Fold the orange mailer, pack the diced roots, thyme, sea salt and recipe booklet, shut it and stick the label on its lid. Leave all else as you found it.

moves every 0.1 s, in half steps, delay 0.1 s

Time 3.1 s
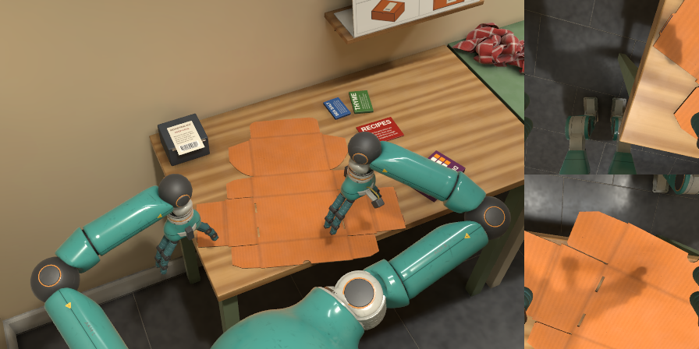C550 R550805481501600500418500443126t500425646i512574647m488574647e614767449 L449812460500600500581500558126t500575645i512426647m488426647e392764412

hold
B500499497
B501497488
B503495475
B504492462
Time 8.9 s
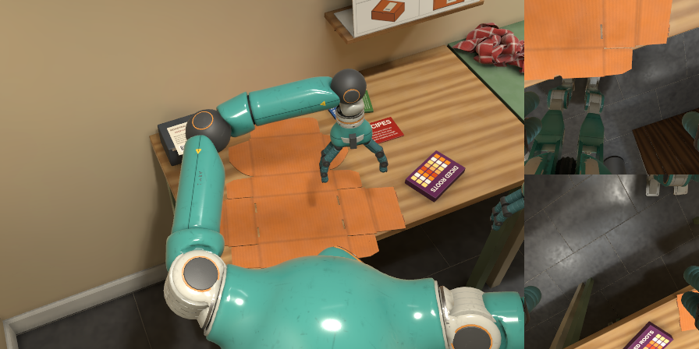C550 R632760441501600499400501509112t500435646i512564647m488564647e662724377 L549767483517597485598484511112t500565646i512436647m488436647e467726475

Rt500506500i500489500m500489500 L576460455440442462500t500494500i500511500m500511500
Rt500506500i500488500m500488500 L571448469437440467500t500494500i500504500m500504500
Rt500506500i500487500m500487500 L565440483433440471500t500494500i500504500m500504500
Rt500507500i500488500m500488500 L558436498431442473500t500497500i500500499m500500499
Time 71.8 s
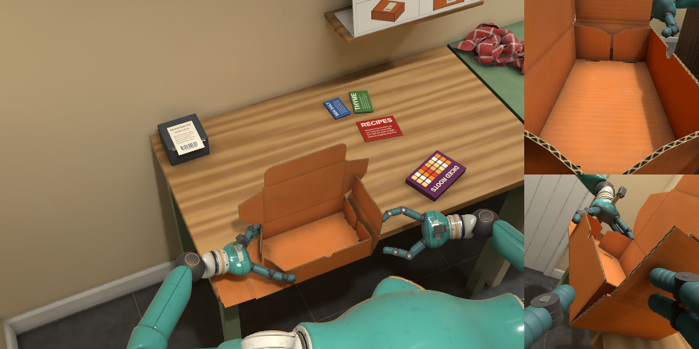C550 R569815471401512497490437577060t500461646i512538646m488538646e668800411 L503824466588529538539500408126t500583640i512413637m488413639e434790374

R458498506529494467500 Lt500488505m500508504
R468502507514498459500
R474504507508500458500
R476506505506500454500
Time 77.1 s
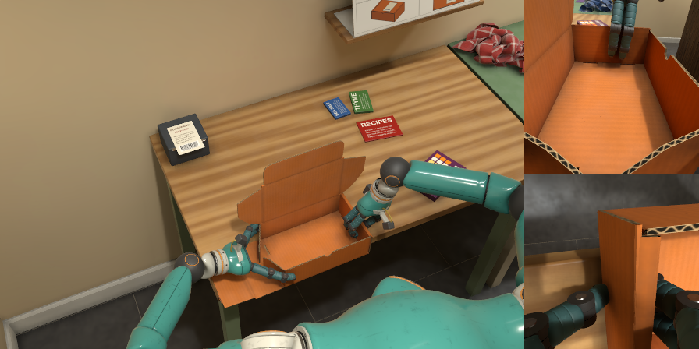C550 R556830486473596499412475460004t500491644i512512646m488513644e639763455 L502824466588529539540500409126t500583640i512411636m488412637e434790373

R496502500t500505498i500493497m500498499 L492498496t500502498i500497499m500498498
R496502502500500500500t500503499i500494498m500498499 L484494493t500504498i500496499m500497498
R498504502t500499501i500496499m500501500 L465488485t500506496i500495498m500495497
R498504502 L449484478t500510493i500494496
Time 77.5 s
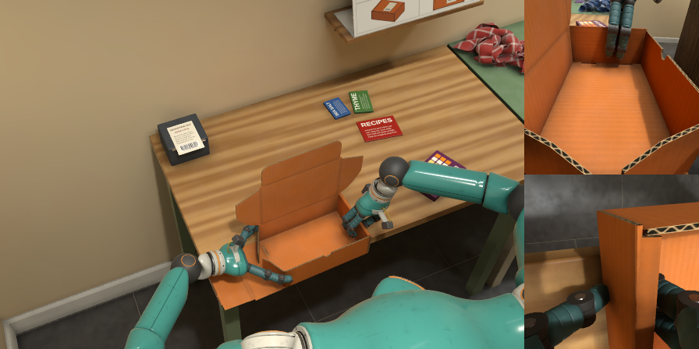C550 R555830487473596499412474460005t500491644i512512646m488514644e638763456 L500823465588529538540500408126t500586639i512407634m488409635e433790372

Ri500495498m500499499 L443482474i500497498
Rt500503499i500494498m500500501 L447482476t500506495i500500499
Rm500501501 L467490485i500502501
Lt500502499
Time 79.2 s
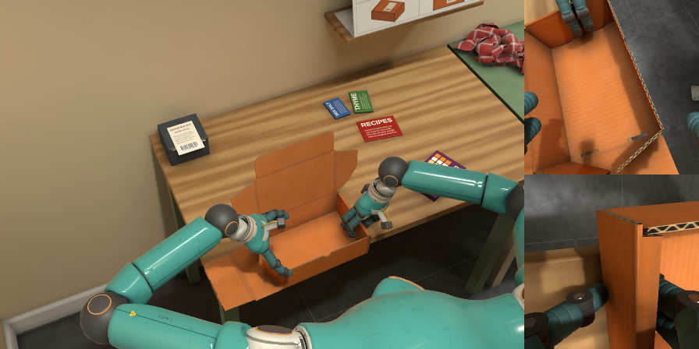C550 R555830487473596499412474460008t500490645i512513647m488517646e638764456 L507803460551582527503530405118t500570645i512435646m488435647e425756391

Ri500493498 L560492556507580578500t500490500i500505500m500510500
Rt500503499 L560494556497584576500t500489500i500506500m500505500
L560496558489584573500t500490500i500505500m500504500
L559502564484574559500t500491500i500504500m500502500
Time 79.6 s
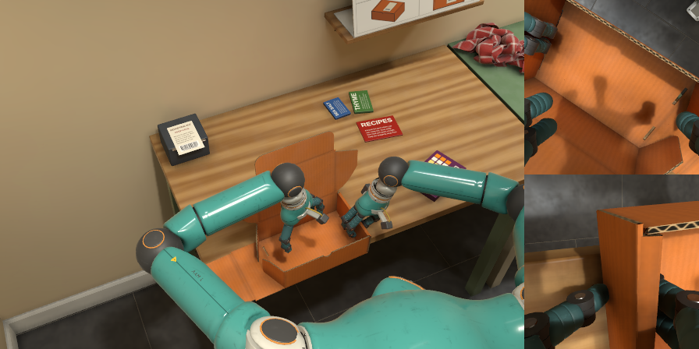C550 R555830487473596499412474460007t500490645i512512647m488515645e638764456 L519803471511598515435518426098t500561645i512445646m488447647e449752425

L557510582486548539500t500498501i500505500m500506500
L554522588493522518500t500502500i500501500m500501500e620488547
R500502500500498500500 L549532572498508506500t500499500i500501500
L540530548t500491500i500506500m500505500
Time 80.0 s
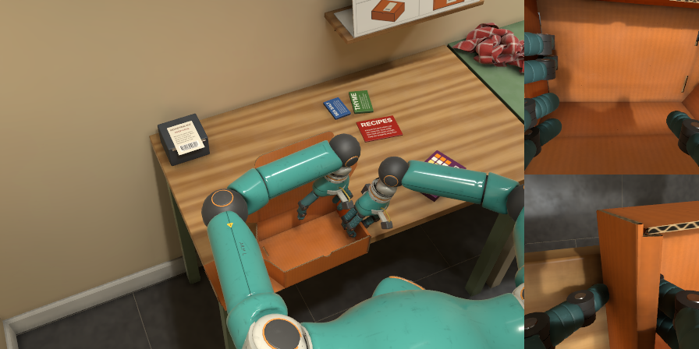C550 R555830487473596499412474460007t500490645i512512647m488515645e638764456 L531805487484598506411488456088t500555646i512450646m488451647e479746441

R500502500t500502500i500494498m500501501 L521520523t500496500i500499500m500499500
hold
Rt500503499i500493497m500500501
Rm500499499 Lm500498500
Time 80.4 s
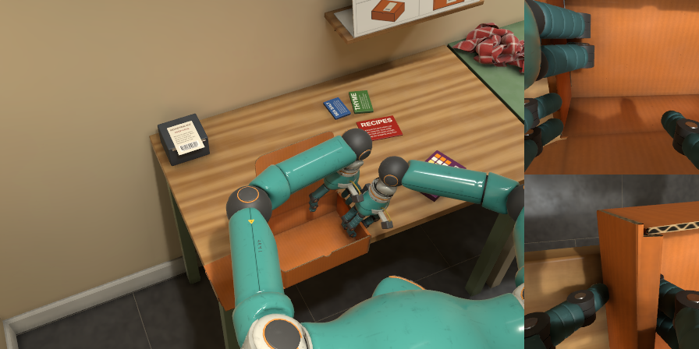C550 R555830487473596498412474459007t500490645i512512647m488516646e638763456 L536809493483598507410487457083t500551646i512451646m488451647e488748443

hold
hold
Ri500492497 L500502500
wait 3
L498508500500496500500
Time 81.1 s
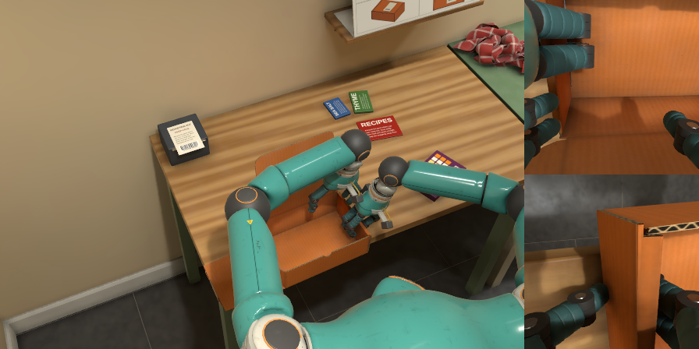C550 R555830487473596498412474459006t500490645i512512647m488516645e638764456 L536809493484598507410488457085t500552646i512449646m488449647e488748443

L494514500500494500500
L494520498
R500504500 L496518498
R500508500 L496518498
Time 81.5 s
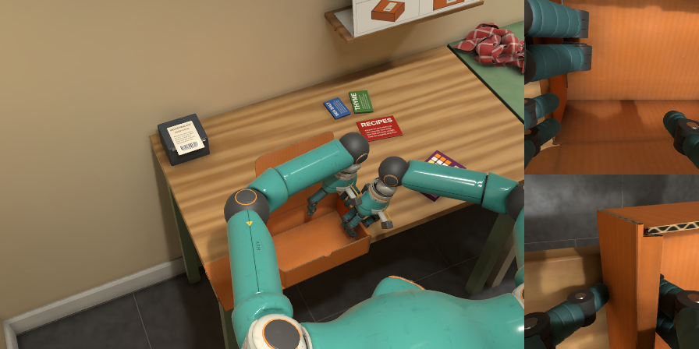C550 R555830487473596498412474459006t500490645i512512647m488515645e638764456 L535812493483598507412488455085t500552646i512451646m488449647e487749442

R500512500 L494520496
R500514500 L494520496i500496501
R500514500 L496516498
R500510500 Li500495500
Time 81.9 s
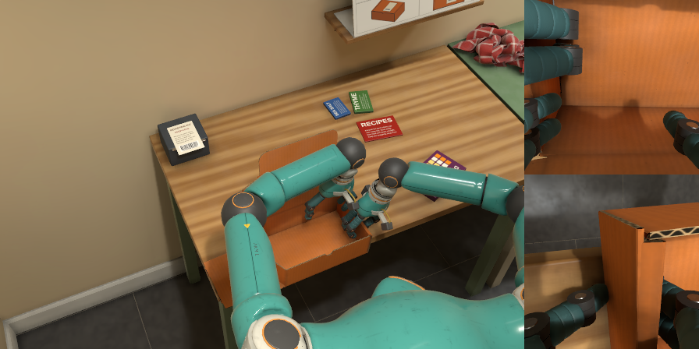C550 R556832487473596498412474459006t500490645i512512646m488515645e637764455 L534815492484598507412488455084t500552646i512451647m488450647e486751442

hold
R498504500 L504492502
R498500500 L508482504
R498496500 L508470504
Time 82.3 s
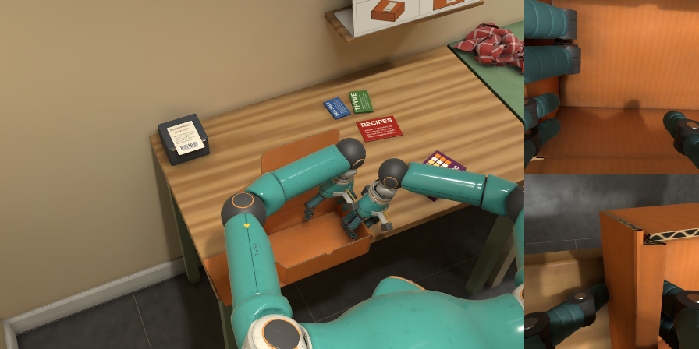C550 R556832487473596498412474459006t500490645i512512646m488515645e637765455 L534815492484598506412488455085t500552646i512450647m488449647e486752442

R500494500 L506466504i500496500
L502476502
Rt500502500i500494498m500501501 Li500500499
Li500502500
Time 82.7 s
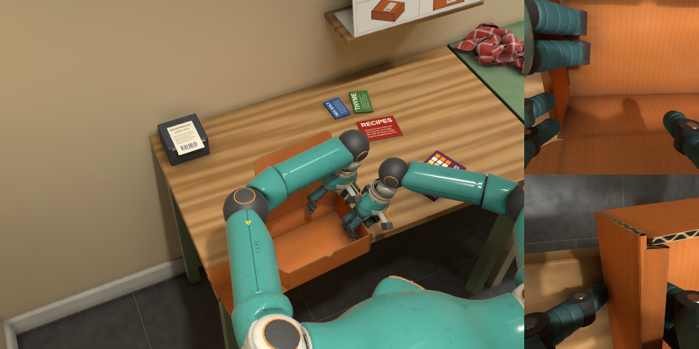C550 R556831487473596498412474459007t500490645i512512647m488516645e638764455 L535809493483598507412488455087t500552646i512446647m488449647e487749442

Ri500495498
Rt500502499 L500502500
L502508498500494500500i500501500
L502514494500490500500
L500518494
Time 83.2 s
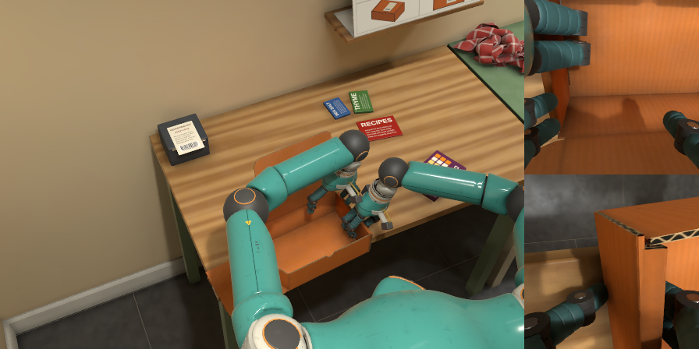C550 R556831487473596498412474459007t500489646i512512647m488517646e638764455 L535810493483598506412488453086t500552646i512448647m488449647e487749442

R500502500 L498518496
R498506500 L494522498
R500508500 L490528496
R500510500 L486532495
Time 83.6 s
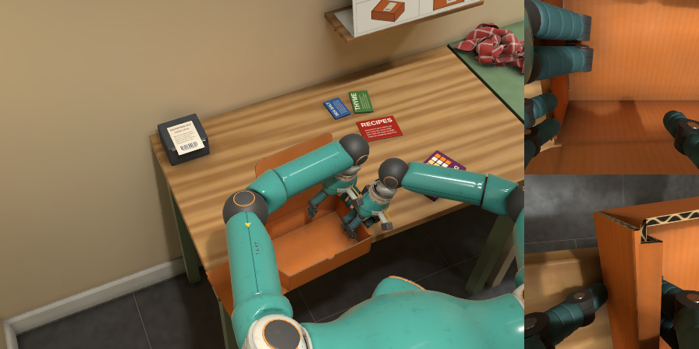C550 R555832487473596499412474459008t500489646i512512646m488517646e637764455 L536812492484599507413490451086t500552646i512449646m488449647e486750442

R500512500 L484536493496498504500i500501502
R500512500
Rt500503499 Li500504504
R498504502i500494498m500499500 L496520500i500505504
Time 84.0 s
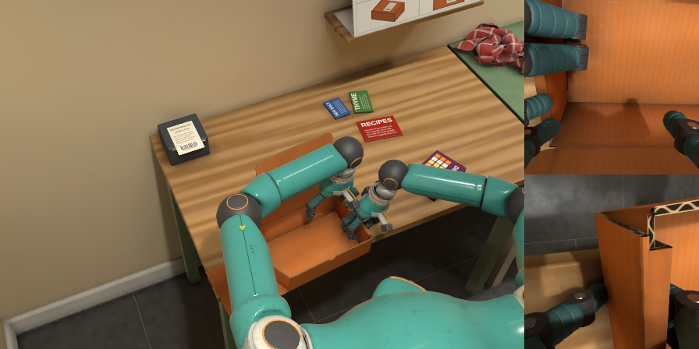C550 R556833487472596499412474459007t500490645i512512646m488517646e637765455 L535813491488599508413493450087t500552646i512445644m488449647e483751441

R498500500t500503499 L502506502i500506505
R498496500 L504492504i500506504
R498494500i500493498 L502482504i500506503
R498494500 L500482502
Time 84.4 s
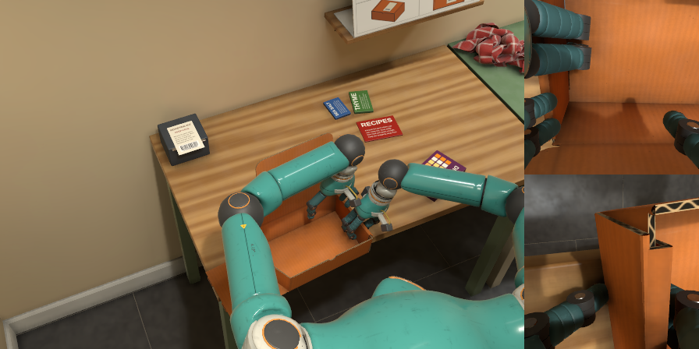C550 R556833487473596498412474459007t500490645i512512646m488516646e637765455 L535812492487599506414492450086t500552646i512448648m488449647e484751442

Ri500494498 Li500501499
R500498500t500502499i500496498m500501500 Li500498498
Li500497498
hold
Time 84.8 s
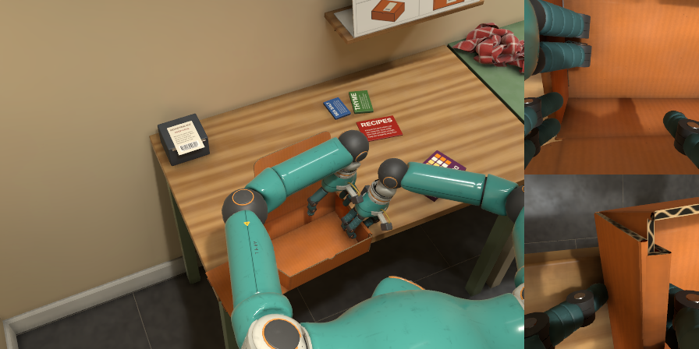C550 R555832487473596499412474459007t500489645i512512647m488516646e637765455 L535809492484599506414489450084t500552646i512452648m488449647e486749442

L502508502
L504514504
L502518502i500499500
L500518500
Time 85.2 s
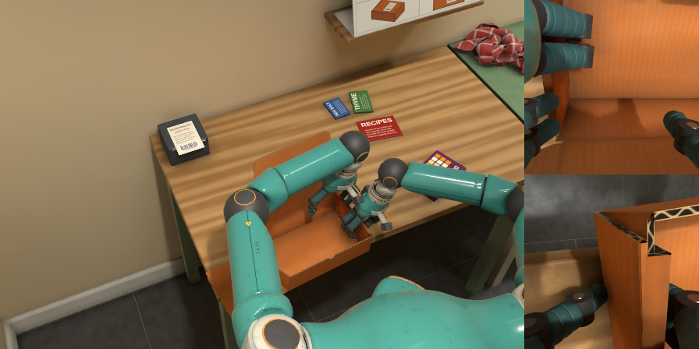C550 R555832487473596498412474459008t500489645i512512646m488517646e637765455 L536811492483598506414488450085t500552646i512450647m488449647e487750442

R500504500 L496520498
R500504500 L494522496e498504498
R500504500 L492524496e498504500
R500506500 L492526496
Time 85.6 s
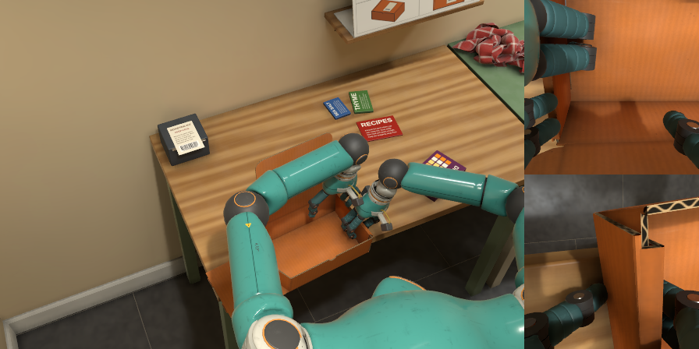C550 R555832487473596499412474459008t500489645i512512646m488517646e637765455 L536812492485599507414490451086t500552646i512448646m488449647e487750442

L492526496
hold
Li500502503
Rt500503500i500495499
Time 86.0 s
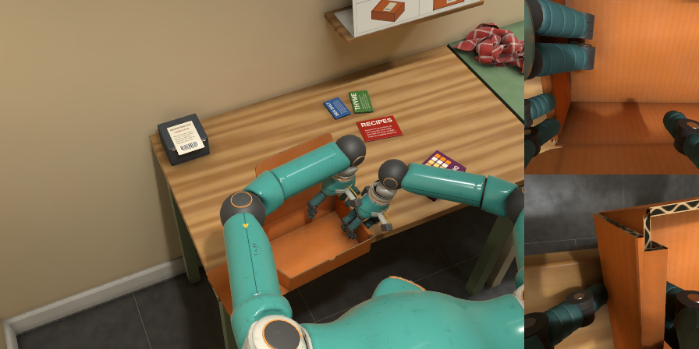C550 R555833487472596499412474459007t500489645i512511646m488517646e637765455 L536813492487599507413492450086t500552646i512448645m488449647e485750442

Rt500504499m500499499
Ri500494498 L492526496i500502503
L490528496i500503503
Rm500499500 L490530494
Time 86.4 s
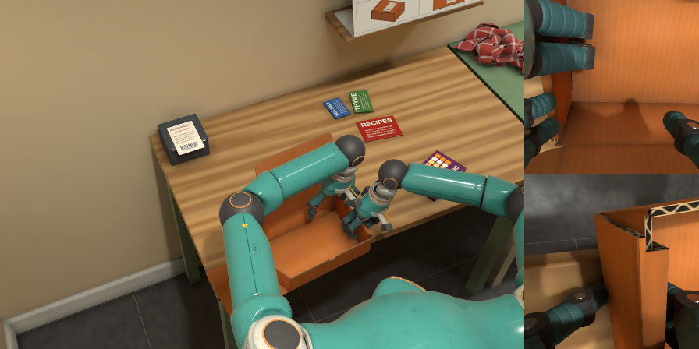C550 R556833487472596499412474459007t500490645i512512647m488516645e637765455 L536813492488599507413493450086t500552646i512448646m488449647e484751442

R498504502 L490532494
L490532494i500504503
hold
Li500505503
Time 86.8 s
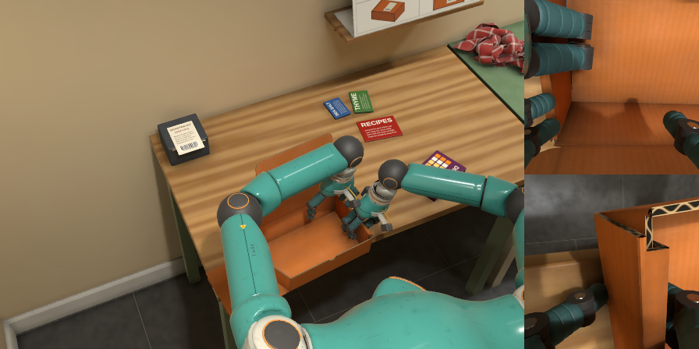C550 R555833487473596499412474459006t500490645i512511646m488515645e637765455 L535813492489599508413494450086t500552646i512447646m488449647e483751441

L492532496i500506503
hold
Rt500503499m500501500 L490534496i500507504
Rt500502499i500495498 L490536494
L488538495
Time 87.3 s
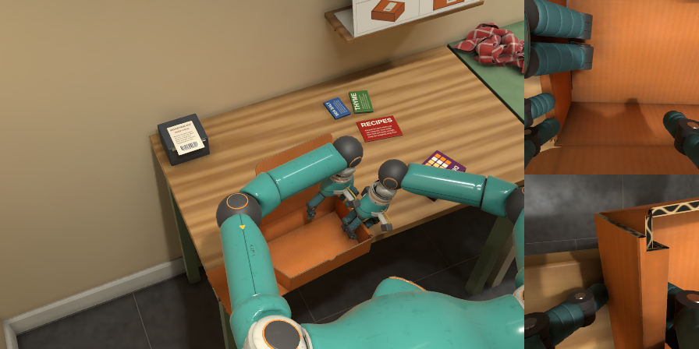C550 R555833487473596499412474459006t500490645i512511646m488516645e637765455 L535813492489599508413495450086t500552646i512447646m488449647e483751441

L488542495i500508503
Rt500502500 L488544495i500509503
L488544495
Ri500496499 L488544495i500510503
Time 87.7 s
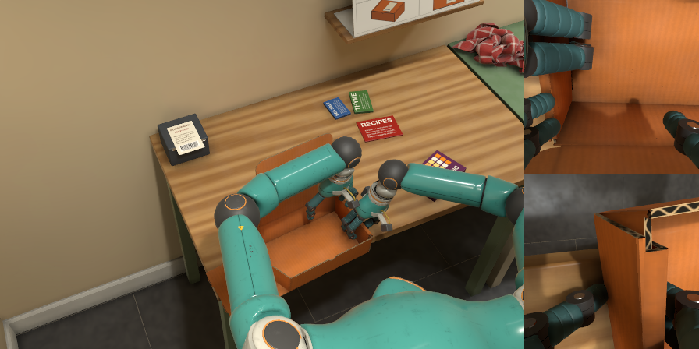C550 R555833487473596499412474459007t500489645i512511646m488516645e637765455 L535813492490599509413496451087t500552646i512446646m488449647e482751441

R500502502
L488544495i500511504
hold
Li500511504
Li500512504
Rt500503499i500494498
Rt500504498m500499500 L488546493i500513504
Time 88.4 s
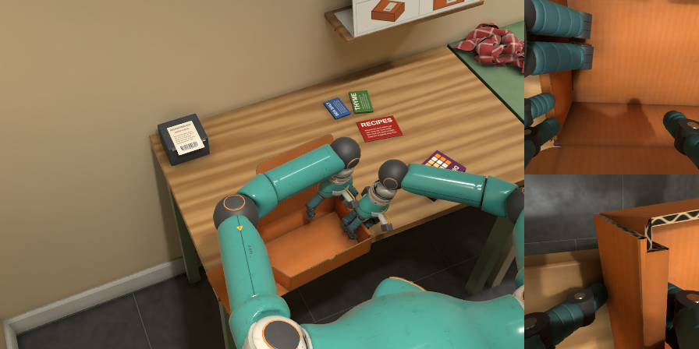C550 R556833487473596499412474459007t500489645i512512647m488516645e637765455 L535813492491599509413497451086t500552646i512447646m488449647e482751441

L486548493
L486552493
L486552493491498518500i500514504
L486554493
hold
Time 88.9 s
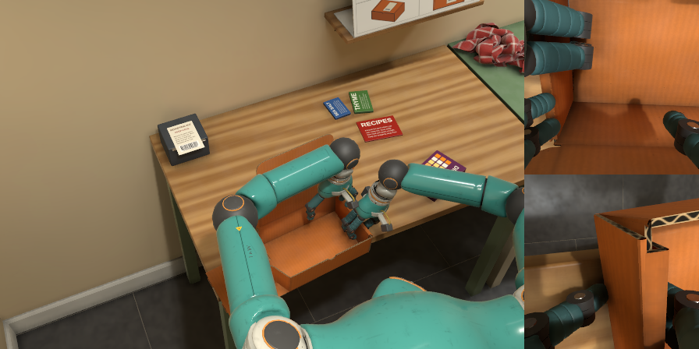C550 R556833487473596499412474459007t500489645i512511647m488516645e637765455 L535813492492599510413498450086t500552646i512447646m488449647e481752441

R500502504 L500502504500500500500t500501500m500499500
Li500514504
L500504504
Li500495498
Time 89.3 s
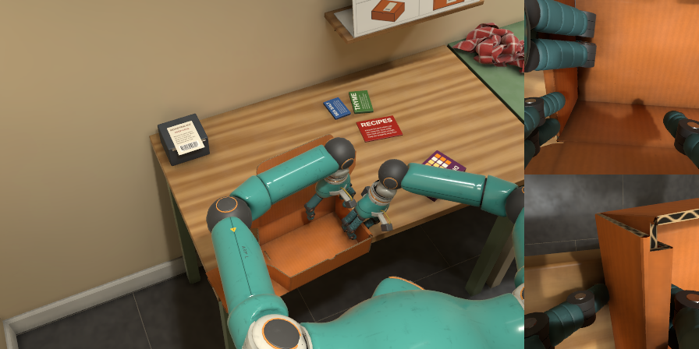C550 R556833487473596498412474459006t500490644i512512647m488516646e638765456 L535813493496599511413502450082t500552646i512457650m488449647e478753440

R500502500 Li500490497
Rt500503500
Rt500502500m500501500 L494494496494500508500t500508500i500486498m500492500
Ri500495498 L490474490489498518500t500515500i500479499m500484500
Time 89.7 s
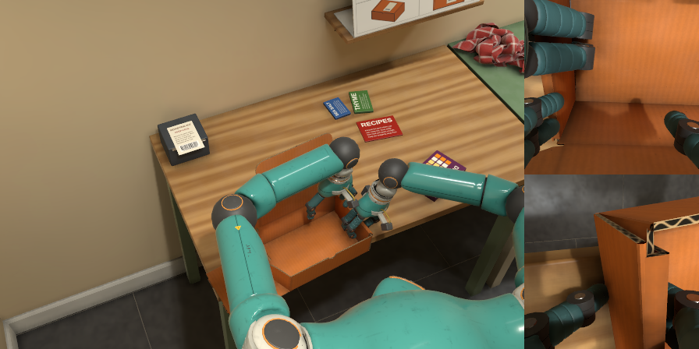C550 R556832487473596499412474459007t500490645i512512647m488516646e637765455 L535813493492599510413498450085t500553646i512452648m488449647e481752441

Rt500502499 L485464471489496518500t500523498i500477499m500476498
L476470447t500524494i500475494m500473493
L461478428502490496500t500524489i500473487m500473487
L450480416509478484500t500525485i500474485m500475486
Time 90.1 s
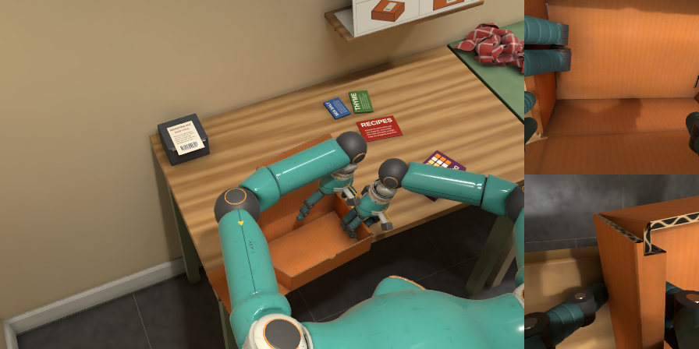C550 R556832487472596499412474459007t500489645i512512647m488517646e637765455 L531806486482598505415487449126t500574644i512427646m488426645e480747441

L447486418515456465500t500518487m500483489e369512435
L447496428520432447500t500510493
L445504434517418433500t500505495
L445508438509416428500t500501498
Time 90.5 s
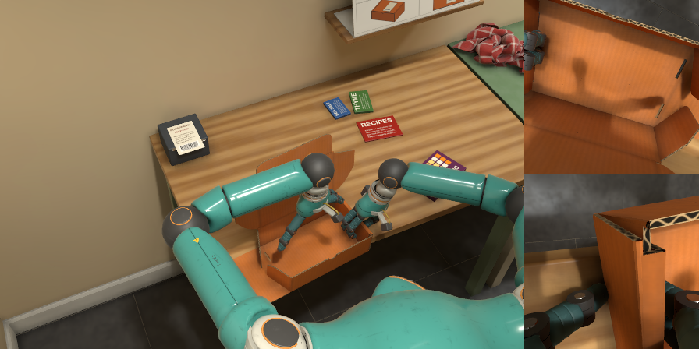C550 R555833487472596499412474459007t500489645i512512647m488517646e637765455 L521802470503599514435513425126t500598630i512403632m488402632e453750428

L445506438499418422500
L447506440493424420500
L452506446485434423500
L456506448479442423500
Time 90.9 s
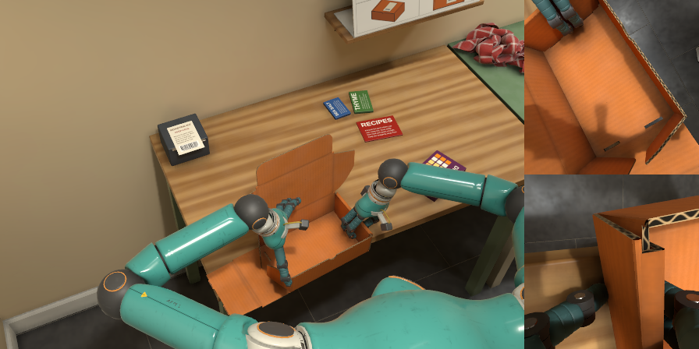C550 R555833487473596499412474459007t500489645i512512647m488517646e637765455 L510802458542586530502532405126t500599628i512402631m488402631e427756394

L456510454479452427500
L451528466490470440500
L443546476498482454500
L444560492506490460500e511580429
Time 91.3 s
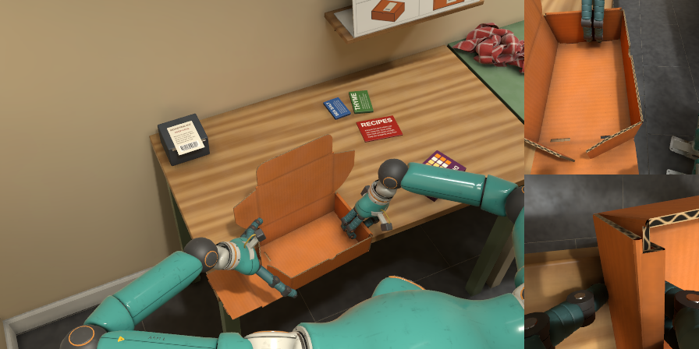C550 R555833487472596499412474459007t500489645i512512647m488517646e637765455 L500804448569562539545506411126t500599628i512402631m488402631e419751366

L453572514514496463500e530628451
L472572537517498469500
L500556554513500477500
L524538559509500486500
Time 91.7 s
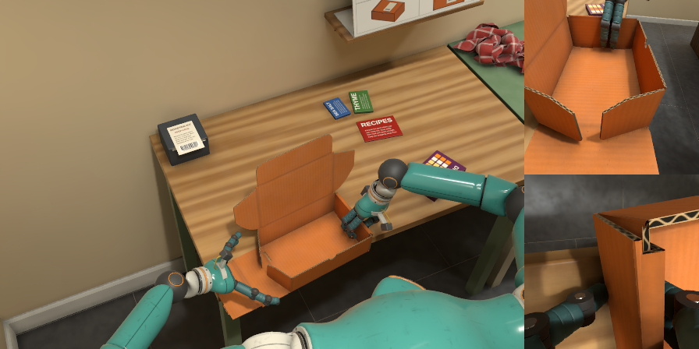C550 R555832487473596499412474459007t500489645i512512647m488517646e637765455 L490818451580538546550500413126t500599628i512402631m488402631e424775355

L544524548
L549516534
L543512524500500500500
L533510519
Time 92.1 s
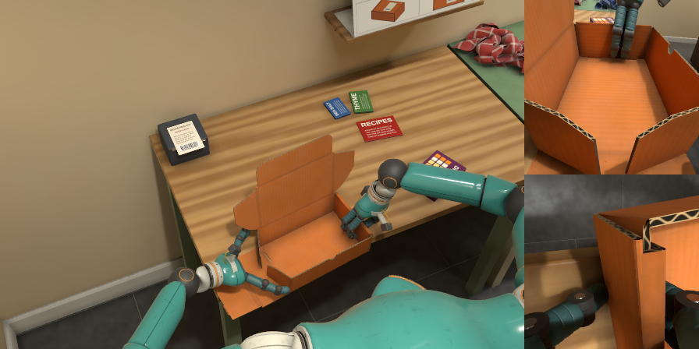C550 R555833487473596498412474459007t500490645i512512647m488517646e637765455 L498824461583531547550500413126t500599628i512402631m488402631e431787364

L523506513
L512502507
L504502502
hold
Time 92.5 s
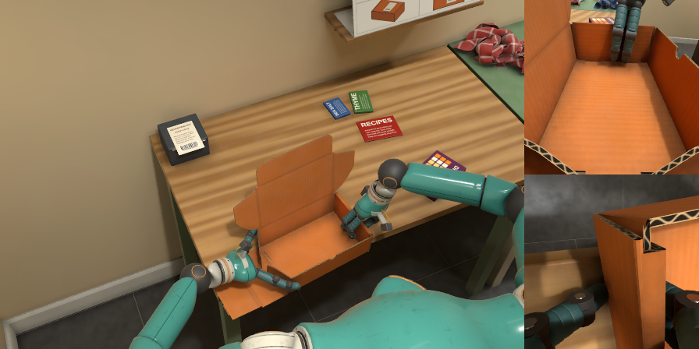C550 R555833487473596498412474459007t500490645i512512647m488517646e637765455 L504825464583530547550500413126t500599628i512402631m488402631e433790368

hold
Li500499499
hold
L500500498
Li500498499
hold
Li500499499
Li500501500
Lt500497503i500503502m500504502
L502500496500496500500t500489510i500511507m500513508
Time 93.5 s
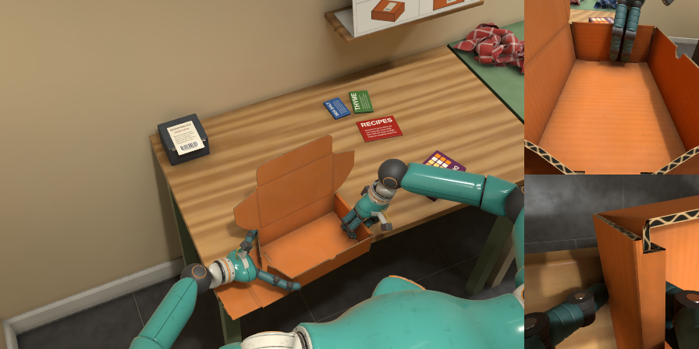C550 R555833487473596498412474459007t500490645i512512647m488517646e637765455 L504825464583530547550500413126t500599628i512402631m488402631e433790367

L504500490500492500500t500489510i500513509m500513509
Lt500498501i500499499m500512508
L500502498t500504496m500512508
Lt500494503i500505502m500501500
